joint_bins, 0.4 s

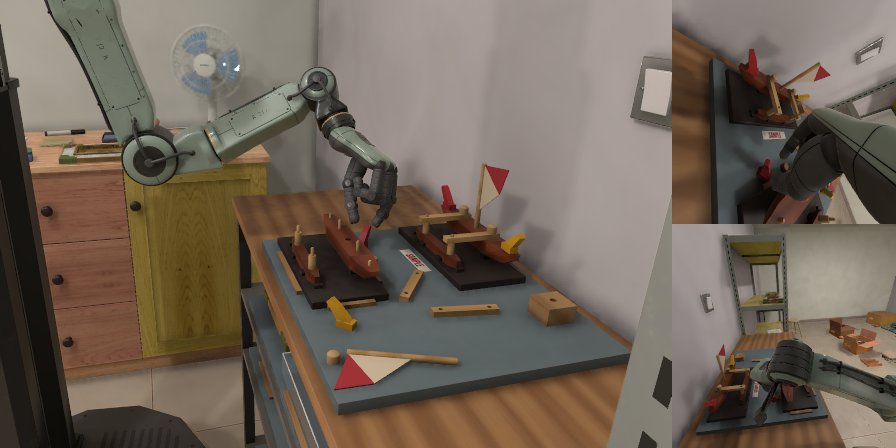R joints -3 10 107 -40 -92 25, 579 -115 919, -15 -31 -94, 77 -63 8, 13, tips 20 34 149, 21 79 150, 8 52 90, -13 48 80. Torso joints 690. Camera 337 -1093 1293, 17 92 -36, 98 -17 3

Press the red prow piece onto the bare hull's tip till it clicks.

129 125 123 129 135 132 26 128 129 128 128 128 128 128 128 128 128 128 128 128
